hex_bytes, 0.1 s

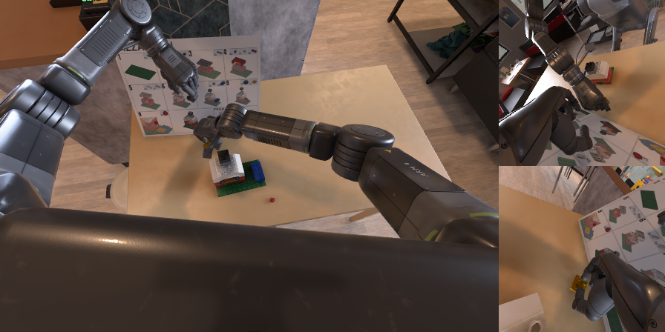R -137 671 370, 0 100 1, -86 0 51, 8, tips 17 30 107, 18 61 108, 6 44 69, -10 40 61, -21 40 55. L -191 520 446, 0 100 0, -82 0 57, 17, tips 16 -24 107, 17 -69 108, 6 -43 74, -10 -41 66, -21 -39 59. Base. Head 5 66. Camera 693, 0 92 39, 100 0 0

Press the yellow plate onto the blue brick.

8028027F6800800800FFF8008008008008008008008007F4800800800800800800800800800800800800D0E800800800800800800800800800800800800800800800800800800800800
